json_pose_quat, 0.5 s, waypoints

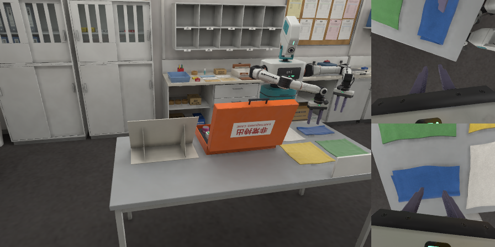R 375 133 70, 0 0 -100, -26 -97 0, 60. L 347 363 150, 0 0 -100, -89 -47 0, 34. Base. Camera 1871 -1205 823, -89 19 -41, 20 98 1
{"right": {"position": [0.375, 0.133, 0.070], "rotation": [0.002, 0.992, -0.129, -0.001], "gripper": 0.060}, "left": {"position": [0.347, 0.363, 0.150], "rotation": [0.001, -0.856, 0.517, 0.001], "gripper": 0.034}, "base": [0.000, 0.000, 0.000]}

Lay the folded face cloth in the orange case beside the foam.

{"right": {"position": [0.384, 0.154, 0.042], "rotation": [0.000, 1.000, -0.002, 0.000]}, "left": {"position": [0.349, 0.388, 0.157], "rotation": [0.000, -0.884, 0.468, 0.000]}}
